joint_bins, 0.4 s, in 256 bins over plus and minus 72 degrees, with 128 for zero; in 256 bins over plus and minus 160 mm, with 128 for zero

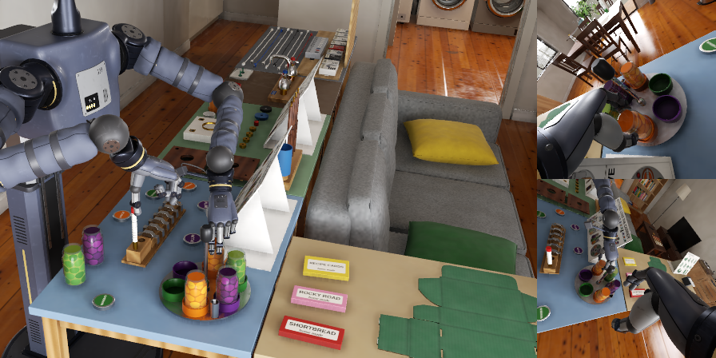R joints 58 72 -43 112 104 -75 -28, 460 -281 342, 0 0 -100, 44 90 0, 67, tips 15 5 124, 24 88 125, 6 87 125, -10 40 66, -22 39 60. L joints 62 26 -90 96 54 -43 16, 490 -37 99, 1 -2 -100, -49 87 -2, 43, tips 15 -18 124, 24 -76 125, 6 -77 125, -10 -43 56, -22 -42 51. Torso joints 770. Base. Camera 1057 -1274 1034, -29 83 -48, 93 36 7

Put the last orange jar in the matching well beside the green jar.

127 129 128 130 129 128 126 178 128 128 128 128 128 128 128 128 128 128 128 128 128 128 128 128 128 128 127 128 129 128 76 127 131 128 129 126 128 128 127 128 128 128 128 128 128 128 128 128 128 128
